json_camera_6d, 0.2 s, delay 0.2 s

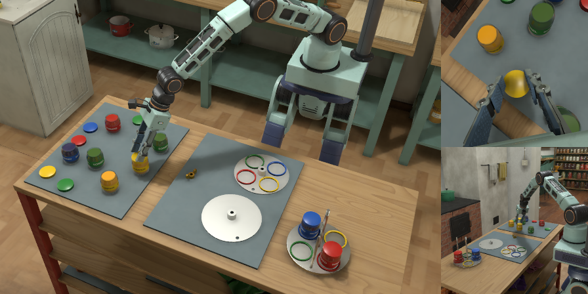R -273 14 1596, -42 78 46, -44 -62 65, 41. Base. Camera 1999, 3 -73 -68
{"arm": {"position": [-0.273, 0.014, 1.596], "rotation": [-0.790, -0.073, -0.609, -0.443, -0.619, 0.649], "gripper": 0.041}, "base": [0.000, 0.000, 0.000]}

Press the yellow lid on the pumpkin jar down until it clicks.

{"arm": {"position": [-0.272, 0.013, 1.595], "rotation": [-0.801, -0.053, -0.597, -0.443, -0.619, 0.649], "gripper": 0.065}, "base": [0.000, 0.000, 0.000]}
